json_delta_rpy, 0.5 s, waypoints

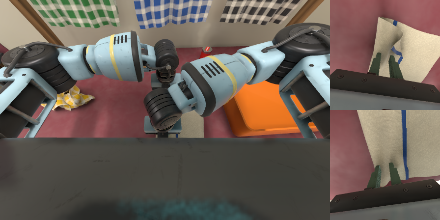R 297 8 845, -1 1 -100, 1 -100 -1, 22. L 475 -4 846, 1 -1 -100, 0 -100 1, 22. Base. Head 0 63. Camera 182 0 1275, 45 0 -89, 0 -100 0

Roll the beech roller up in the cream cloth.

{"right": {"position": {"x": -0.6, "y": 24.0, "z": -5.3}, "rotation": {"roll": -0.2, "pitch": 0.2, "yaw": 0.0}}, "left": {"position": {"x": -0.6, "y": 24.7, "z": -5.3}, "rotation": {"roll": -0.1, "pitch": 0.2, "yaw": 0.0}}, "base": {"forward": 0.0, "left": -0.1, "turn_left": 0.0}}
